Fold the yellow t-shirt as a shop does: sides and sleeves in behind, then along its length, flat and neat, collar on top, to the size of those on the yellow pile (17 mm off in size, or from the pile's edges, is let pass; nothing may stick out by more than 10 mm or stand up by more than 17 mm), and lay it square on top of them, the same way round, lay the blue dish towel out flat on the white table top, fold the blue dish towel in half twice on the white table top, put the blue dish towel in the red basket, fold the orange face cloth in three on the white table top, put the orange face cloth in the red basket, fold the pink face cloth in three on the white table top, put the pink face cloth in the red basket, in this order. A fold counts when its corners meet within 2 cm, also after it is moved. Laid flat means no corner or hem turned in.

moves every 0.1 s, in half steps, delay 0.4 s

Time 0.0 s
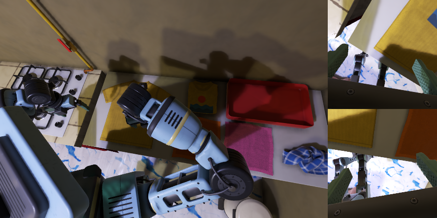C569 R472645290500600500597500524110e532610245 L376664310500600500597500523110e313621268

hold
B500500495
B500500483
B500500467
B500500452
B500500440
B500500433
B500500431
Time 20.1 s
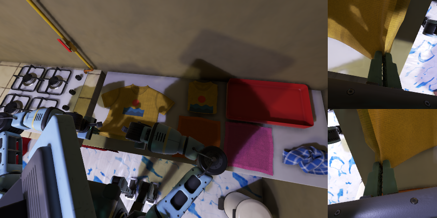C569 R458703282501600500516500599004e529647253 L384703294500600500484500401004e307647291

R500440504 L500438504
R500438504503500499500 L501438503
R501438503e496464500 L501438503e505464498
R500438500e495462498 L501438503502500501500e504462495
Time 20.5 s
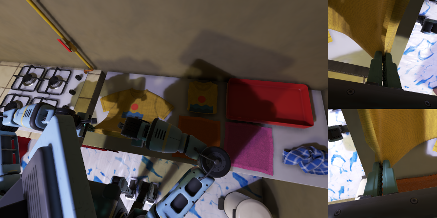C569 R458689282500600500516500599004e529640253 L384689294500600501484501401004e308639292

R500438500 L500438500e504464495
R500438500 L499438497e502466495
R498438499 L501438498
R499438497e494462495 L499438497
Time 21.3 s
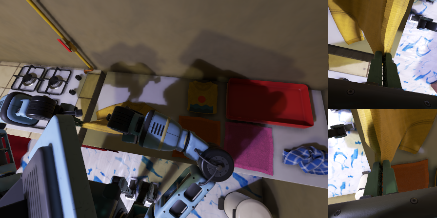C569 R458664283501600501516499599004e526626253 L385664295499600502484502401004e310625290

R500440491 L500438491
R498440490 L500440491
R498438490503500499500 L499440488502498501500
R499440488 L498440486
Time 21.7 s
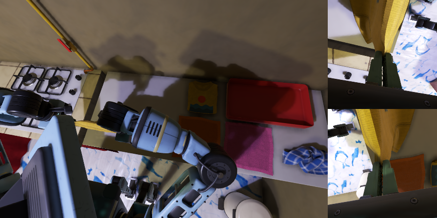C569 R458651281501600502517497599004e525616250 L384651294500600503484503401004e311616287

R498440486 L498440486503500499500
R498440484e488466488 L498440486e507466484
R497442483503500499500 L497442483
R498454486 L498454486
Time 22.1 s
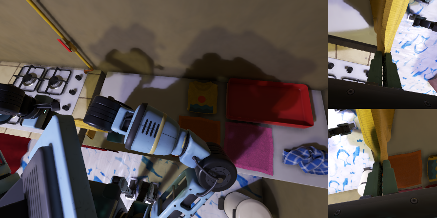C569 R458637279501600503516497599004e522610249 L384637292500600503484503401004e313609285

R498470490 L498470490502500501500
R499486497 L500486496
hold
R500500500
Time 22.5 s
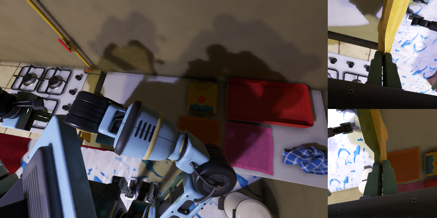C569 R457624276501600504516496599004e519603247 L383624288500600504484504401004e315602282

hold
hold
hold
hold
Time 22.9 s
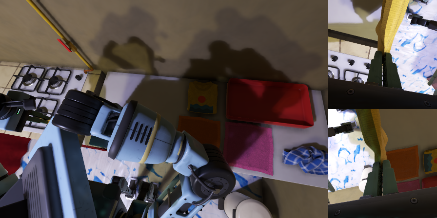C569 R457618274502600505516495599004e518601247 L383619286500600505484505401004e315600281

hold
hold
hold
hold
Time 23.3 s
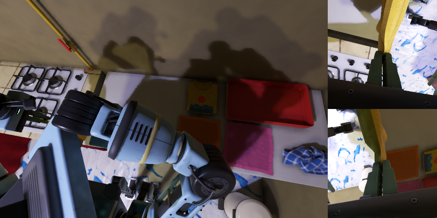C569 R457618274502600505516495599004e518601247 L383619286500600505484505401004e315600281

hold
L500498500
hold
hold
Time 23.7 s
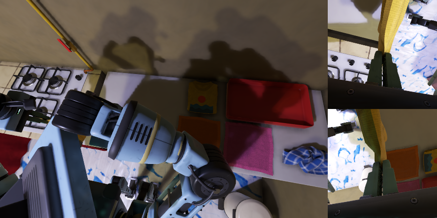C569 R457618274502600505516495599004e518601247 L383619286500600505484505401004e315600281

hold
hold
R502506510 L501508512
R504514521 L504516521
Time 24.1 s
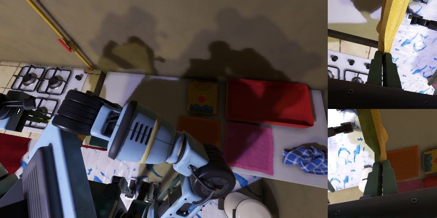C569 R457618274502600505516495599004e518601247 L383618286500600505484505401004e316600281

R505526533 L505526533
R506532540 L506532540
R508536541e504518511 L506536540
R507536538e505508502 L507536538e499516508
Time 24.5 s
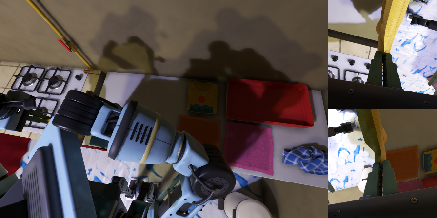C569 R457619275502600505516495599004e518601247 L383619287500600505484505401004e316600282

R505538537e505502498 L507538538e495508502
R506538536e504508502 L505540537e496504500
R508538536e503516508 L505538537e496510505
R507540538 L505538537e500516509
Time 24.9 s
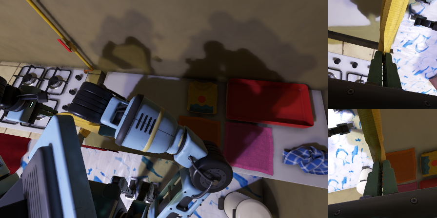C569 R458624282502600504516495599004e519605250 L384624294500600505484505401004e316605285

R505540537 L506540536
R506540536 L506540536
R506538536 L506538536
R505538537 L505538537
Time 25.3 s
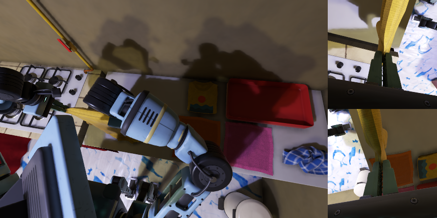C569 R460633291502600504516495599004e519607251 L386634303500600505484505401004e316607285

R505538537500500500500 L505540537
R505540537 L505540537
R506540536 L505538537
R508538536500500500500 L505538537498500499500
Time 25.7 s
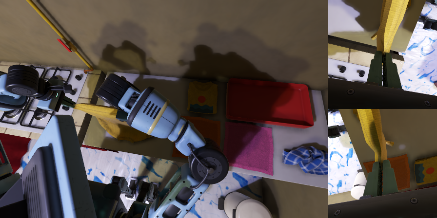C569 R461642299501600504516495599004e519612254 L387642311500600505484505401004e317611288

R505538537e492514512 L508538536
R505540537e489514515 L506540536
R506538536500500500500e492520514 L505540537
R506538536e488520517 L505538537
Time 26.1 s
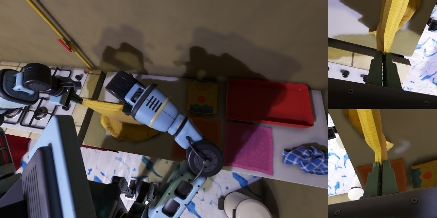C569 R462651307501600504516496599004e518617257 L388651319500600505484505401004e319616291

R507538538498500499500e487516514 L505538537499500502500
R505540537 L506538536
R505538537499500502500 L507540538
R506538536 L505538537498498499500e522516510
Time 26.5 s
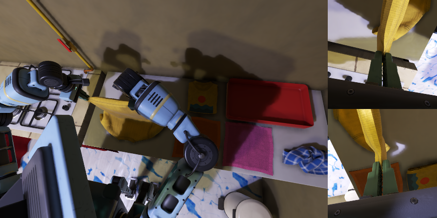C569 R464659315501600503516496599004e516621260 L390659327500600503484504401004e322621293

R506538536500500500500 L506538536e521512507
R508540536498500499500 L505538537500500500500
R505538537 L505538537499500502500
R505534537498500499500 L506534536497500501500
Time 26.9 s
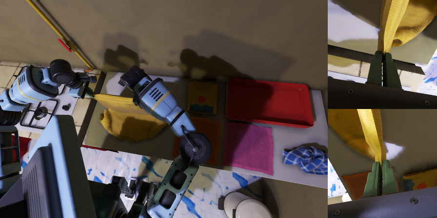C569 R465666322501600502516498599004e513625264 L391666334500600503484503401004e326625296

R505530528 L506530527
R504522520500500500500 L502520521
L502510510
R501502503
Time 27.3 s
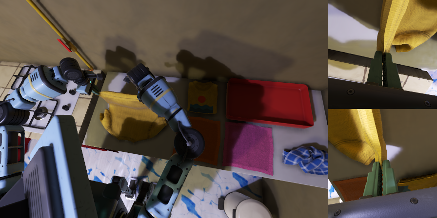C569 R466676331501600501516499599004e509630268 L392676343499600501484501401004e331629297

hold
hold
hold
hold
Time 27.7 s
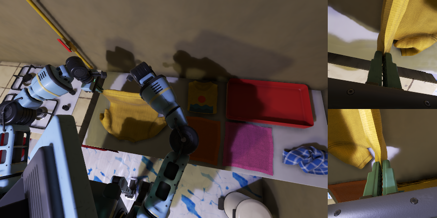C569 R467680336501600500516500599004e506633270 L393681348499600500484500401004e335632298

hold
hold
hold
hold
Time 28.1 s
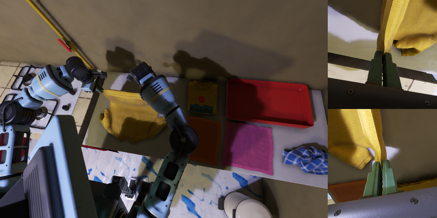C569 R467680336501600500516500599004e505633270 L393681348499600500484500401004e335632298

hold
R500500496 L499500497 B502500500
R498500490 L497500492 B504500500
R498500490e506490496 L499500488 B506500500
R498500486 L498500486 B508500500
R496498480 L497500481 B510500500
R497502477 L497504477 B511500500
R497500477 L495500476 B512500500
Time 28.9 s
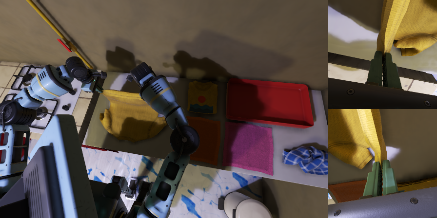C569 R467680335501600500516500599004e506633270 L393680347499600500484500401004e334632299

R494500473 L494500473 B514500500
R495500472 L495500472 B515500500
R495500472 L496500470498500499500 B516500500
R494500469 L497500468 B516500500
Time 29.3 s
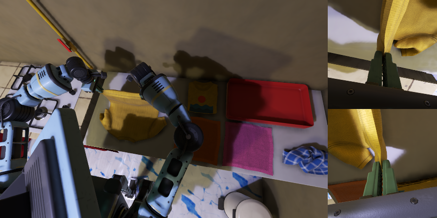C569 R467680335501600500516500599004e510631272 L393681347499600500484500401004e331631302

R495498467 L494500469 B516500500
R496500470 L494500469 B515500500
R495500472 L493498471 B515500500
R495500472 L495498472 B514500500
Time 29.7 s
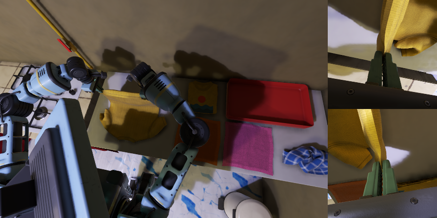C569 R467681336501600500516500599004e515632276 L393681348499600500484500401004e328631308

R496500474e513494491 L496500474e486492496 B513500500
R497500477499500502500e513494491 L497500477 B512500500
R496498479 L496500479 B511500500
R498500484 L497500483 B509500500
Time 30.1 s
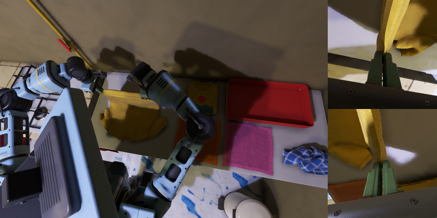C569 R467680336501600500516500599004e519632280 L393681348500600500484500401004e325631313

R499500488 L499500488 B506500500
R498500490 L500500491 B504500500
L499500493
hold
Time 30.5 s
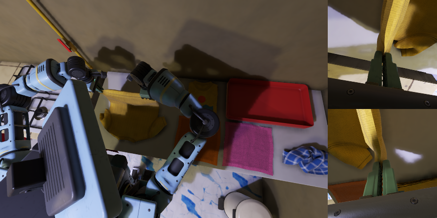C569 R467680336500600500516500599004e523631284 L393680348500600500484500401004e323630318

hold
hold
hold
hold
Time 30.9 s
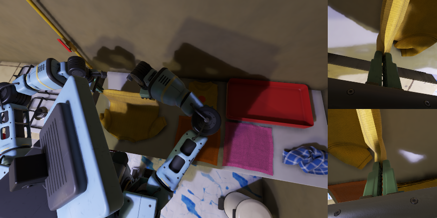C569 R467680336500600500516500599004e524631285 L393681348500600500484500401004e322630319

R501508507 L501508507
R503516517 L503516517
R505526528503500499500 L505526528503500499500
R504530535504500500500 L504530535
R504534535504500500500 L504534535504500500500
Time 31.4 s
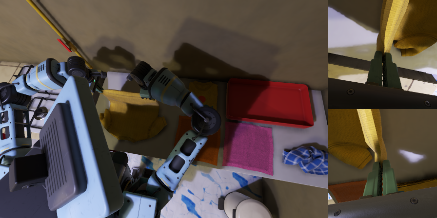C569 R467680336500600500516500599004e524631285 L393681348500600500484500401004e322630319

R506534536 L506534536
R506534536504500500500 L506534536504500500500
R506534536 L506534536
R506534536504500500500 L506532536503500499500
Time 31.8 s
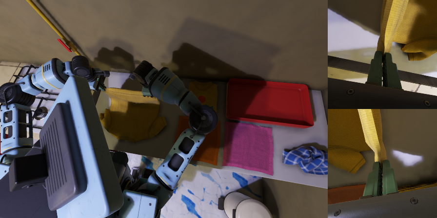C569 R468686342500600501516499599004e522634287 L394686354500600501484501401004e324633320

R506534536 L506534536505500498500
R506534536504500500500 L505534537
R504534535505500498500e482510511 L506534536504500500500e520512505
R506534536505500498500 L506534536504500500500e519510502
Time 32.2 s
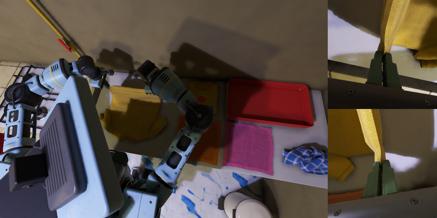C569 R469694350500600503516497599004e519638289 L396694362500600503484503401004e328637322

R506532536504500500500 L506532536505500498500
R504536535506500501500 L504534535505500498500
R504536535507500499500 L504536535506500501500
R504534535507500499500 L506534536507500499500
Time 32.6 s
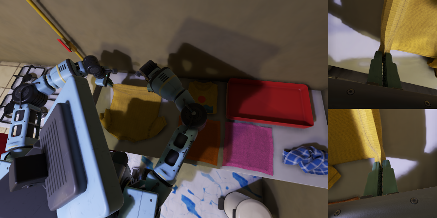C569 R471701357501600506516494599004e516641292 L397701369501600506484506401004e332641323

R506534536507500499500 L506534536507500499500
R506534536 L506534536507500499500
R506534536505500498500 L506534536507500499500
R506534536507500499500 L506534536507500499500
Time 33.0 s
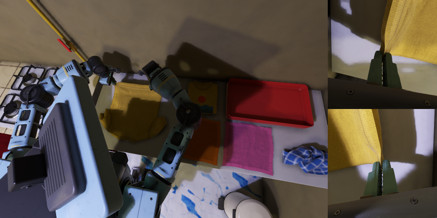C569 R471708364501600509516490598004e511645294 L398708376501600509484509402004e337645324

R504532535507500499500 L507532534
R505524528 L505524528504500500500
R503518519504500500500 L503516519504500500500
R502508510 L500508509
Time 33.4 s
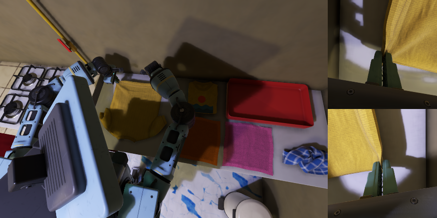C569 R473716373503599514516486598004e506650297 L399716385502599514484514402004e342650324

L501502503
hold
hold
hold
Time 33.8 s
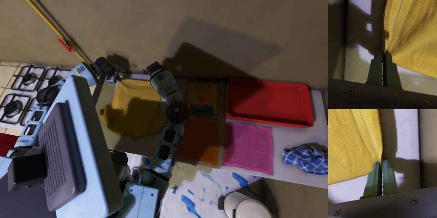C569 R474721378503598517516483597004e501654298 L400721390503599517484517403004e348653324

R500500500
R500500500500500500532 L500500500500500500532
R499494502 L501494503
R500488504 L500488504
L501490503
R500496500
hold
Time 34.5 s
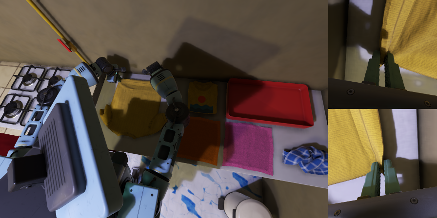C569 R474721378503598517516483597016e501654298 L400721390503599517484517403017e349654324

hold
hold
R502478501500502500534 L500478500500498500534
R501456498500504500500 L498454499500496500500
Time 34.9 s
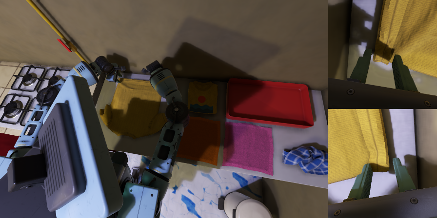C569 R474719378503598517516483597036e500653298 L400719391503599517484517403036e349653324

R503434488499510502500e521460496 L493432490501490498500e475456506
R505426474498516504500e535454491 L489426475499484497500
R512428455498524504500 L481430459497476497500
R512442440498532504500 L475442445495470496500
R513456431496534505500 L472456437494466495500
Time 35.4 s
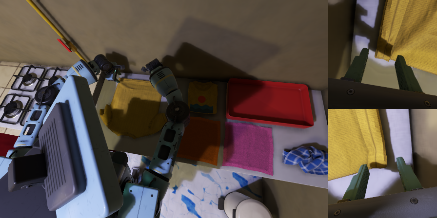C569 R474715379503598517517482597055e502651298 L400715391503598517485517403053e348651324

R514460430495534506500 L472462437494464495500
R515464428495534506500e554476463 L472466437495464498500
R515468428496536505500e551476459 L470468436495466498500e449480486
R514472430496536505500e547480460 L470470436494466495500e448480483
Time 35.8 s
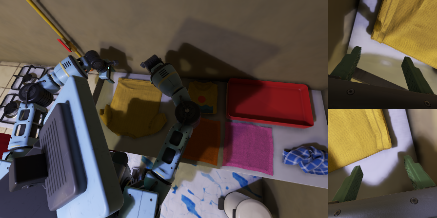C569 R476700369503599516534484593070e512642294 L396700382502599516502516401070e337641324

R512476429496534505500 L472474437494466495500e450480480
R510480430496534505500e538492464 L473480438495466498500
R509480432496534505500e535496465 L477480439495466498500
R508488429496534505500 L476488437495466498500
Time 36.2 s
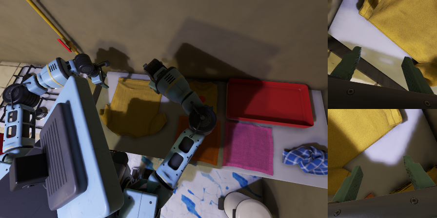C569 R479692354503599513557488581070e524637286 L390692369501599513528513405070e324637321

R506480433498534504500 L478480442496466498500e463484481
R504490432496534505500 L479490440495464498500e468486483
R503494431494536504500 L481494441495464498500
R502494433495536502500 L480494443495466498500
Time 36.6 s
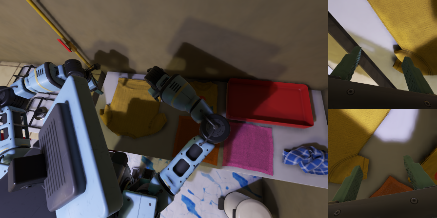C569 R481688341503599510574491567070e532635278 L385688357501599511549509413070e314635317

R499498434497534503500 L480498443494466499500
R499500434497534503500e523498469 L482500443496466500500
R499502434497534503500e519494467 L484502442496466500500e486498492
R497504433495534502500 L483504444495466498500
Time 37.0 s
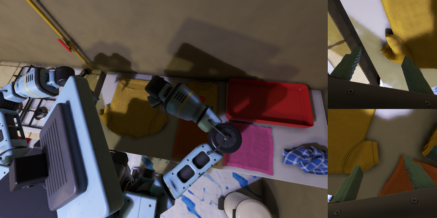C569 R482685324502600507590495542070e539634270 L379685342500600508572505431070e307632313

R497504433495534502500 L482506443495466498500
R497504435497534503500 L483504444496464498500
R498502437497534503500e510506483 L485502445496466500500e481494483
R499502449497528503500 L488502457496474500500
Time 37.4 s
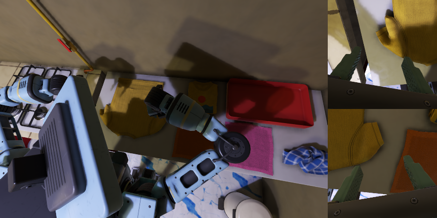C569 R482685309502600504598498518070e543633263 L375685330499600504587503451070e301632309

R500502465497518501500e510496478 L492502470498482499500
R499502482497510501500 L496500485498490499500
hold
R499500502500500500500
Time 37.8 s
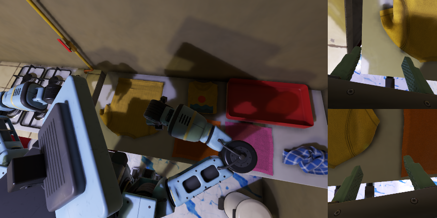C569 R481686297501600502600499496070e547634257 L372686319500600502596501473070e296632305

hold
R499504502500500500493 L500504500500500500493
R496518509 L498518505
R494534519500500500493 L496536514500500500493
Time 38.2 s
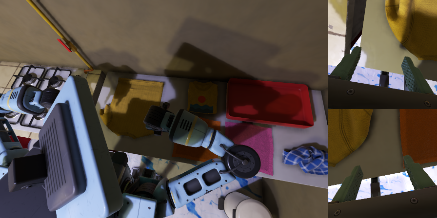C569 R481686290500600500599500483070e548634254 L370686314500600500599500484070e294632304

R491554529500498500493 L496554523
R488566536 L497566527500500500493
R486572542500500500493 L495572526e505528504
R486570540 L495570526500500500493e505526504
